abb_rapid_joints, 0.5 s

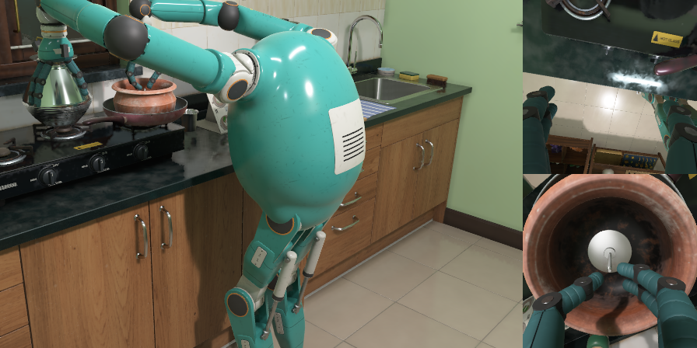R joints 117 17 -76 61 104 -94 15, 475 106 244, 0 0 -100, 58 81 0, 19, tips 0 -16 144, 12 17 146, -12 23 147. L joints 38 113 -15 96 -67 99 -79, 353 508 299, 0 0 -100, 0 -100 0, 126, tips 0 75 145, 12 -74 147, -12 -74 147. Torso joints 472. Base. Camera -912 1399 661, 54 -76 -36, -81 -59 3
T_ROB_R: MoveAbsJ [116.7,16.9,-76.1,61.1,104.5,-93.9,14.9], vmax, fine, tool0;
T_ROB_R: g_MoveTo 19.0;
T_ROB_R: Set_thumb [0.0,-16.2,144.5];
T_ROB_R: Set_index [11.5,16.7,146.2];
T_ROB_R: Set_middle [-11.5,23.2,146.8];
T_ROB_L: MoveAbsJ [38.1,113.0,-15.5,96.3,-66.5,98.5,-79.1], vmax, fine, tool0;
T_ROB_L: g_MoveTo 126.1;
T_ROB_L: Set_thumb [0.0,75.1,145.5];
T_ROB_L: Set_index [11.5,-74.1,146.5];
T_ROB_L: Set_middle [-11.5,-74.1,146.5];
Set_torso [472.3];
Set_base [0.0,0.0,0.0];

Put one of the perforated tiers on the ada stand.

T_ROB_R: MoveAbsJ [119.4,16.7,-74.2,57.9,105.6,-97.3,13.7], vmax, fine, tool0;
T_ROB_R: g_MoveTo 25.9;
T_ROB_R: Set_thumb [0.0,-21.4,145.2];
T_ROB_R: Set_index [11.5,21.7,147.1];
T_ROB_R: Set_middle [-11.5,21.2,146.9];
T_ROB_L: MoveAbsJ [38.1,113.1,-15.5,96.3,-66.4,98.4,-79.1], vmax, fine, tool0;
